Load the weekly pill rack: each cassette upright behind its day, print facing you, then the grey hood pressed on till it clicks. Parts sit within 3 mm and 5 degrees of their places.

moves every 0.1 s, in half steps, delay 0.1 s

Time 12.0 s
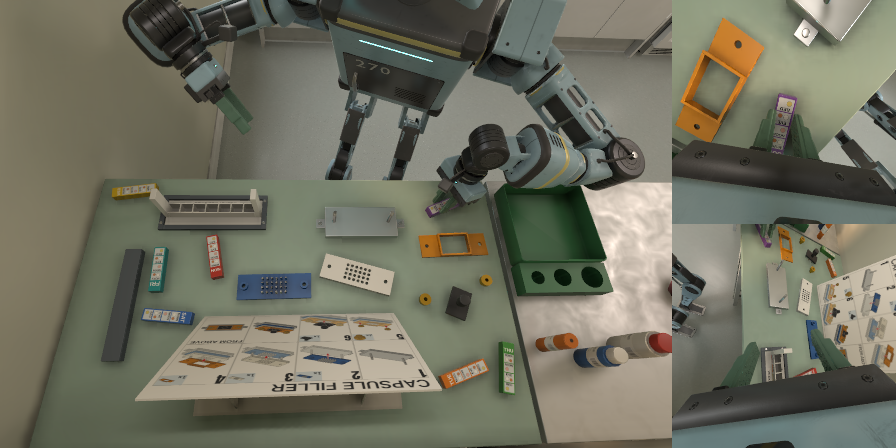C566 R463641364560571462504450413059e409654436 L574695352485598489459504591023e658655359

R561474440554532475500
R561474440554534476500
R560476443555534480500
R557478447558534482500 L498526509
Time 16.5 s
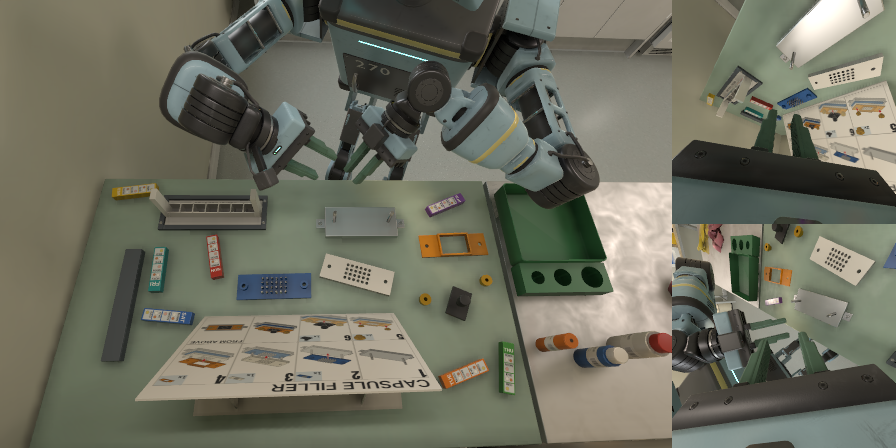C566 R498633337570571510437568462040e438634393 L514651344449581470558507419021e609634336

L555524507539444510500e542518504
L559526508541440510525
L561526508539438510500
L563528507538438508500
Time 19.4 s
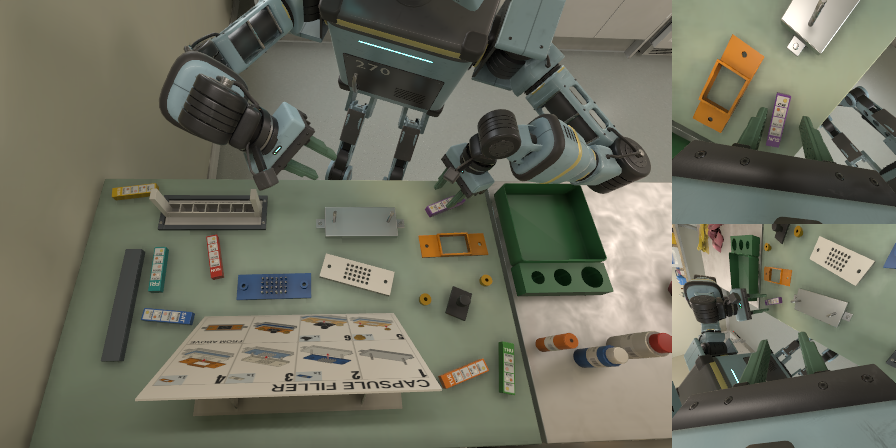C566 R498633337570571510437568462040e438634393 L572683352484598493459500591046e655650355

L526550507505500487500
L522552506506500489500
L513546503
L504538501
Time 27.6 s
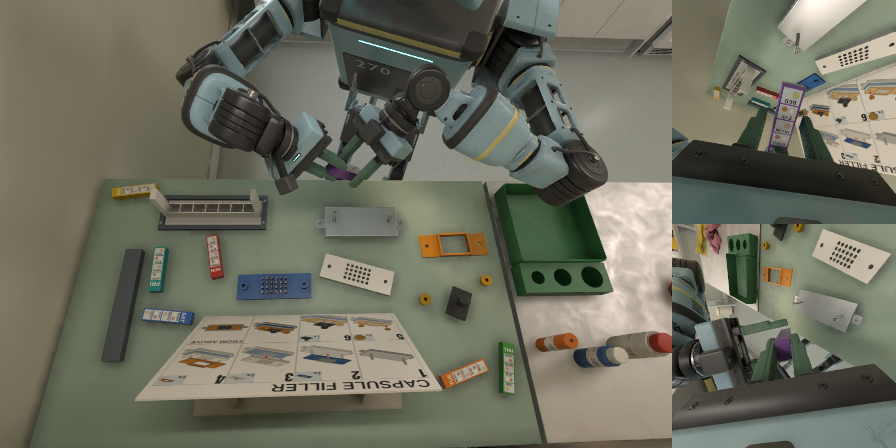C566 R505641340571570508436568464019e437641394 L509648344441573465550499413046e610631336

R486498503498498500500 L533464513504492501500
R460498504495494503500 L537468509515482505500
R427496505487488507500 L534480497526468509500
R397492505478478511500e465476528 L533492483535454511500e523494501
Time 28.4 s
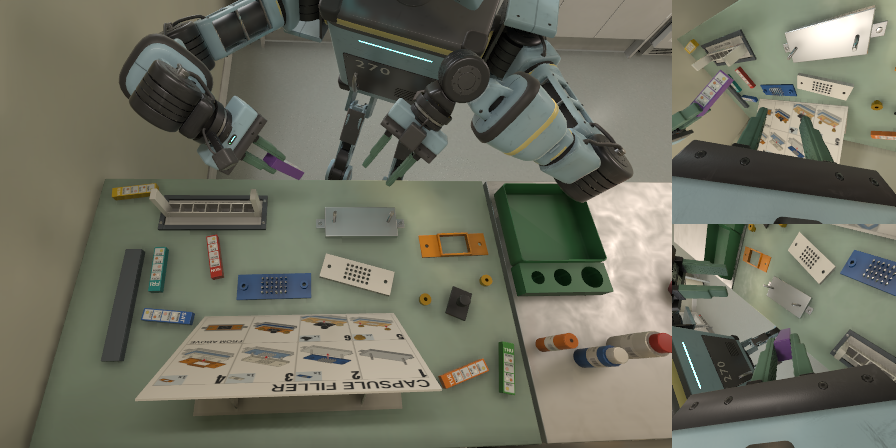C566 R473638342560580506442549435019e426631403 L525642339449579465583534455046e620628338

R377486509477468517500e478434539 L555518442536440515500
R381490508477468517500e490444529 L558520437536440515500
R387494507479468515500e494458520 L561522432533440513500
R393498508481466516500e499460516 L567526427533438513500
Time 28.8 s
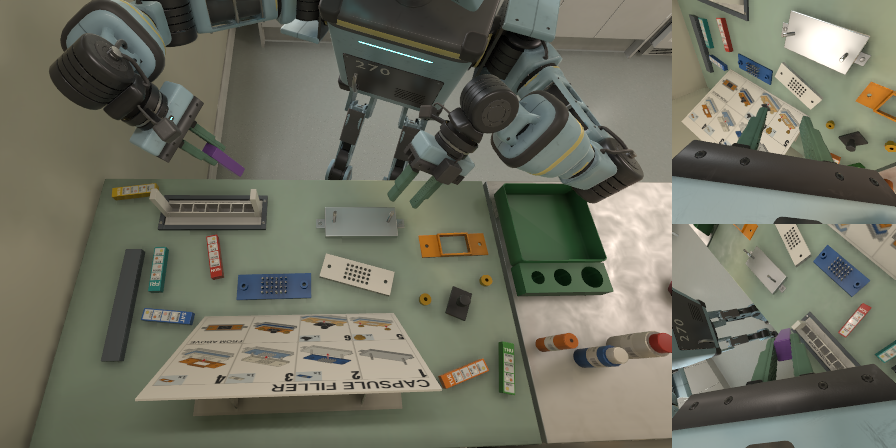C566 R446636344549587504456529415019e421618411 L538647326456583465587550508046e630633340

R397502507481464518500e503466514 L568524423530436516500
R401514506479462519500e499486506 L570532422530436514500
R413524504481460518500e499500504 L569532420530436514500
R429534502483460518500 L569532418528436515500
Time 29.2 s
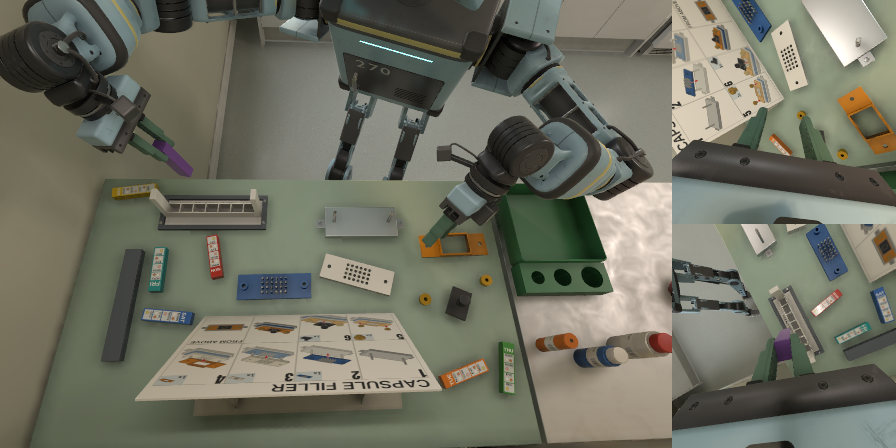C566 R424637345537593502478511403019e420611414 L553653309463586466564550558046e640637344

R449538500487466517500 L569534418525434513500
R469538500490474512500 L567534419523434514500
R486534501493482507500 L567534419521434514500
R494526501 L567534421521434514500
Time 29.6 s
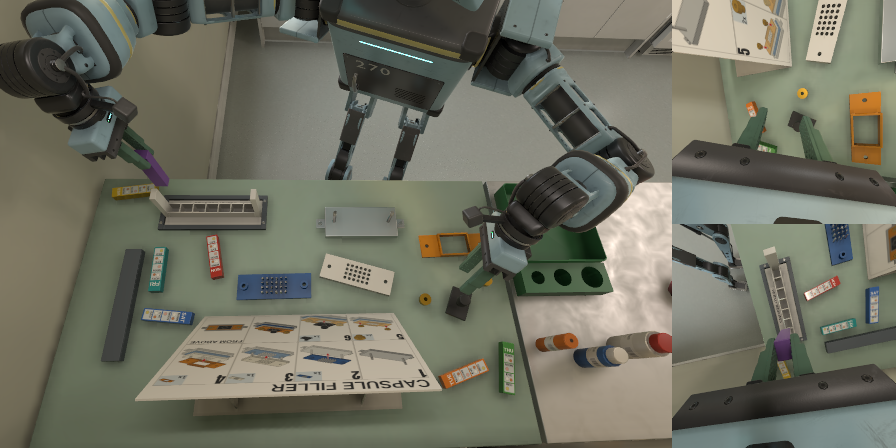C566 R414646346526596501501501400019e419614415 L568660291470590467521540589046e644641346

R500514498 L564536425519432512500
L560536426517432513500
R500500500 L557536429517432513500
L552534436517432513500
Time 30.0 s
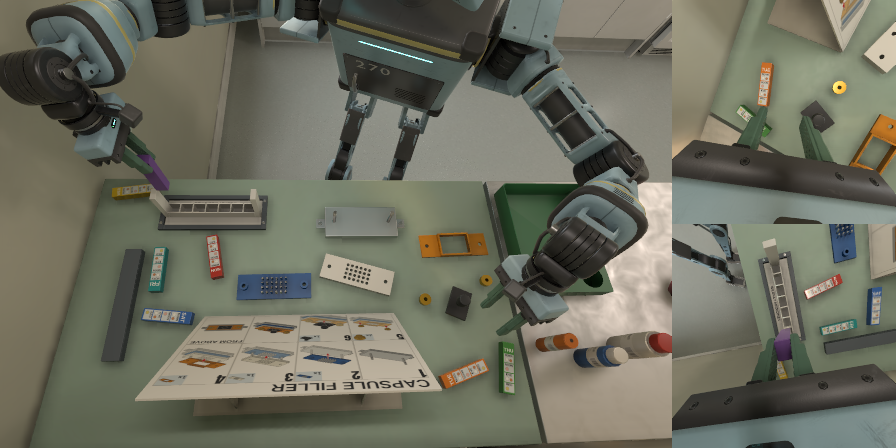C566 R413648345526597501503500400019e417615416 L582668274478592467469525592046e644643346

L547534441515432511500
L544534446513430512500
L537532453511430512500
L533530461509432512500
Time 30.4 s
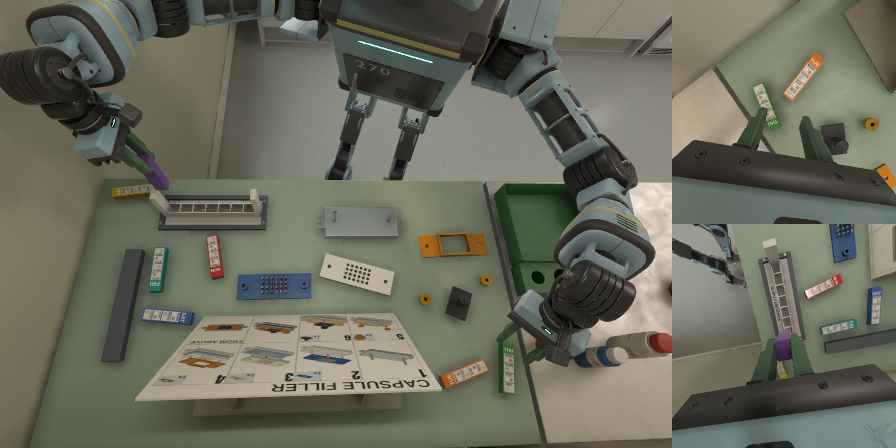C566 R413648345526597501502500400019e417615417 L593676262486594469425510565046e638644344

L526524470506438511500
L516520480506446507500
L511518485503460505500
L506518491501478504500
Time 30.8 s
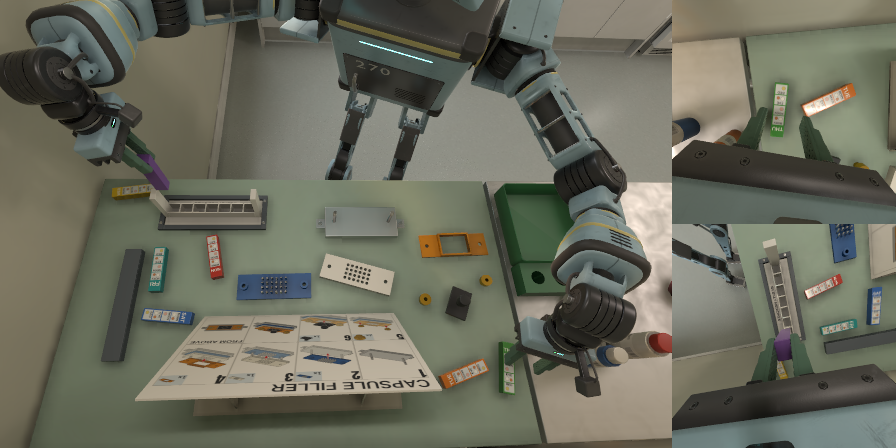C566 R413648346526597501502500400019e417615416 L598681256493595470403501526046e633644342

L505514495500490502500
hold
hold
hold
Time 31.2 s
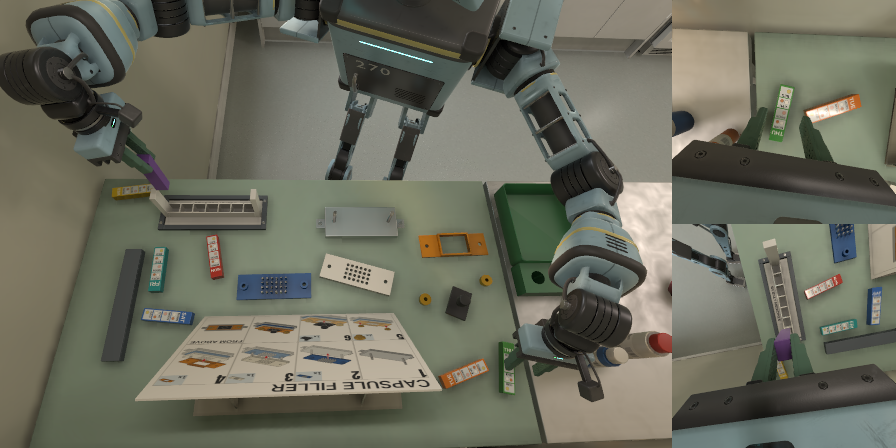C566 R413648346526597501502500400019e417615416 L599683255494595470402500519046e632645341

hold
hold
R496516499
R491536498500502498500
R489560498
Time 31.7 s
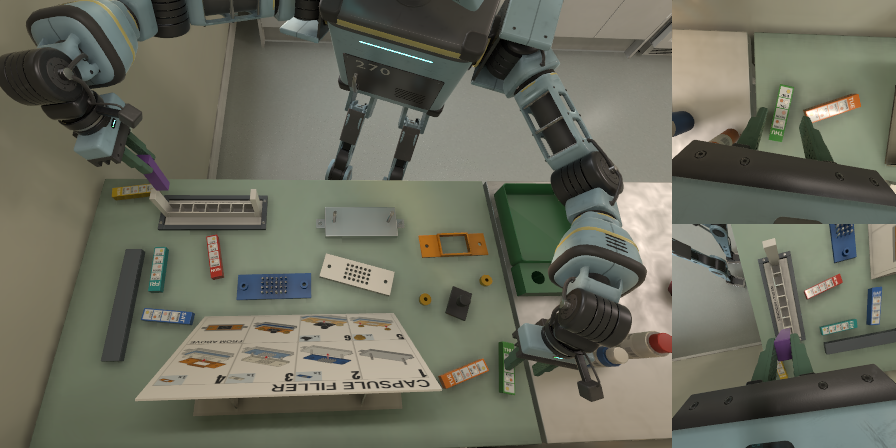C566 R413649345526597501503500400019e417616417 L599683255494595470402500519046e632645341

R491574498
R494574499
R494562499
R496544499
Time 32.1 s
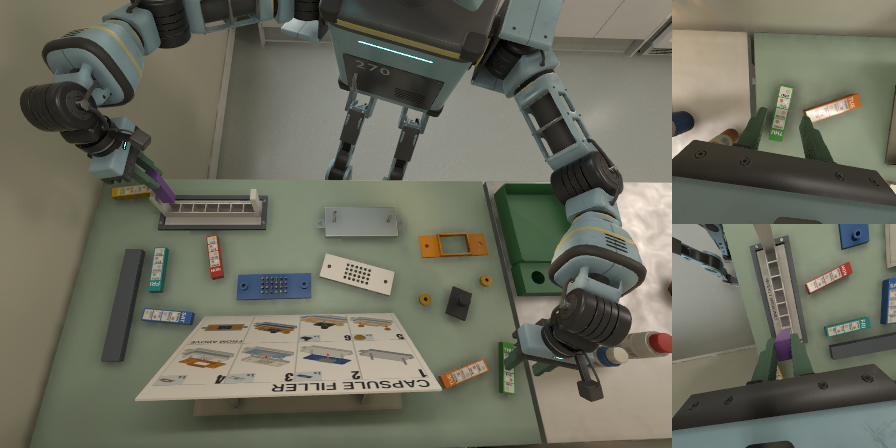C566 R411664345526596500501500400019e415623418 L599683255494595470402500519046e632645341

R498528500
hold
R500502500
hold
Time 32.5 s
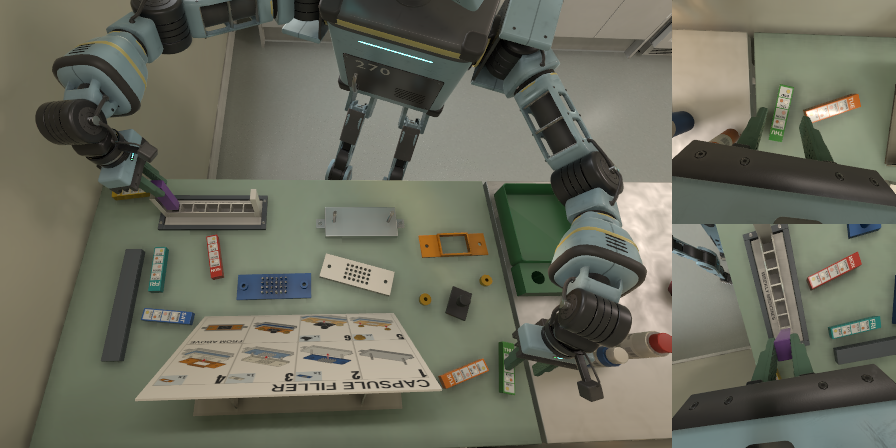C566 R411671345526596500501500400019e414626419 L599683255494595470402500519046e632645341

R500500500
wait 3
R498500500500502500500
R496500501
R498502500
R500504500
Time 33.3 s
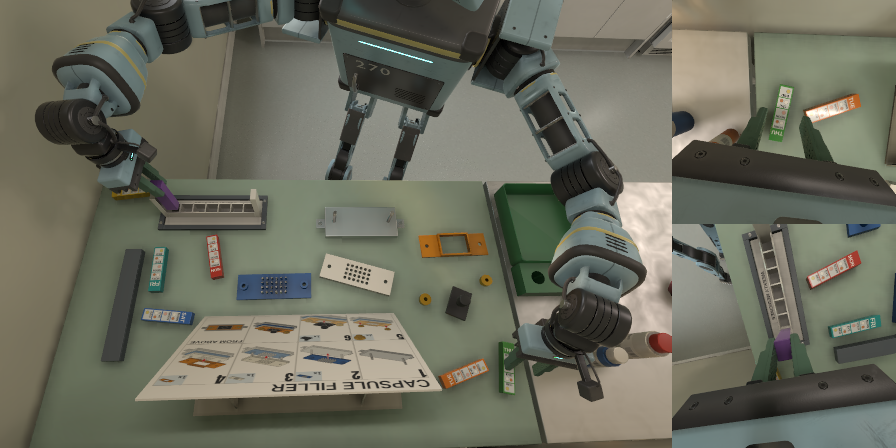C566 R410671345526596500501500400019e414626419 L599683255494595470402500519046e632645341

R500508500
R500510500
R500510500
R500508500
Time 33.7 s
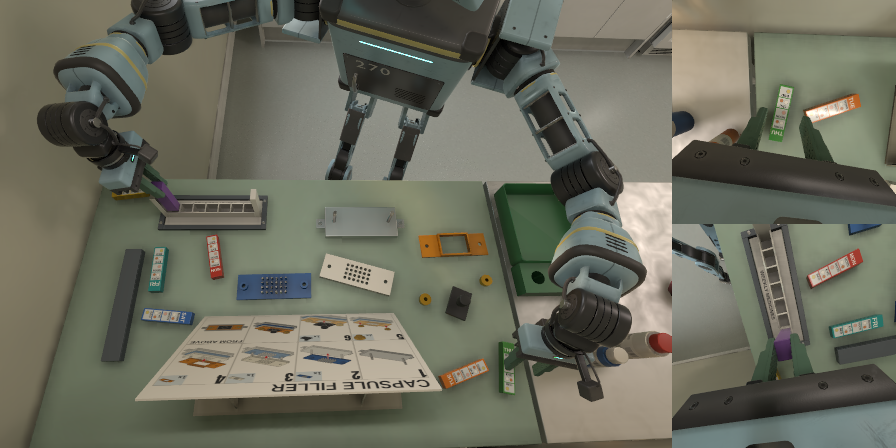C566 R410673345526596500501500400019e414627419 L599683255494595470402500519046e632645341

R500508500
R500510500
R500510498
R500510500
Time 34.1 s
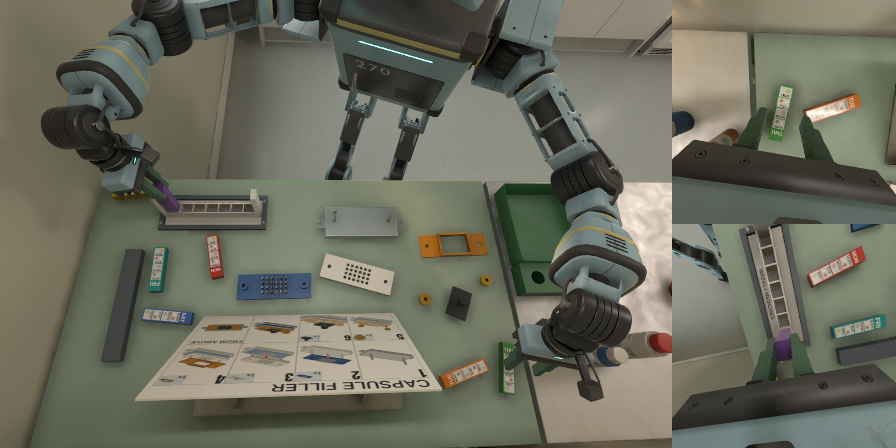C566 R410674345526596500501500400019e414628419 L599683255494595470402500519046e632645341

R500510500
R500510500
R500510500
R500510500
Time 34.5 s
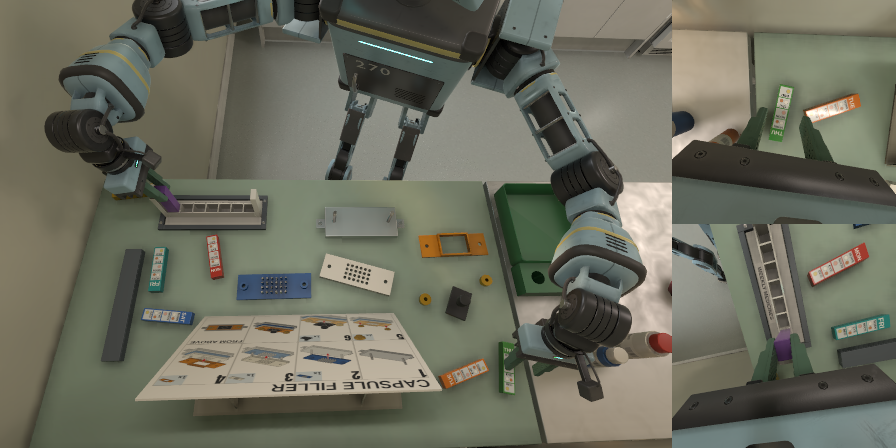C566 R410677345526596500501500400019e414629419 L599683255494595470402500519046e632645341

R500510500
R500510500
R500510500
hold
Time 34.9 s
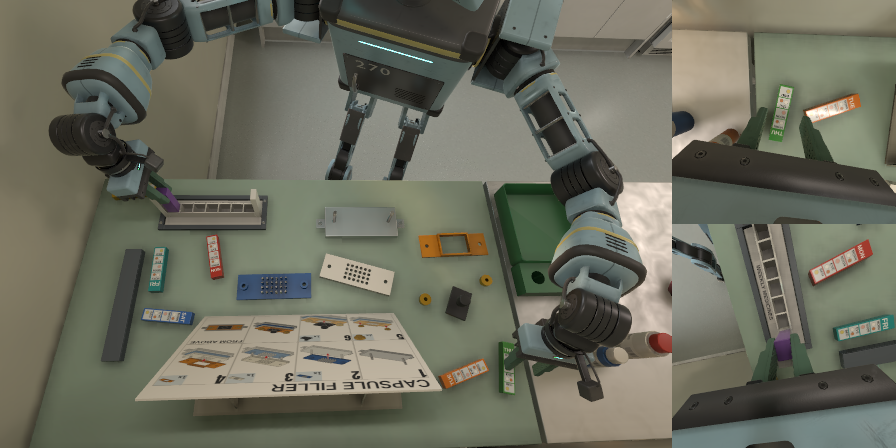C566 R410679345526596500501500400019e413630419 L599683255494595470402500519046e632645341

R500506500
R500500500
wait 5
R500500500500500500515 L502520500
L502542502
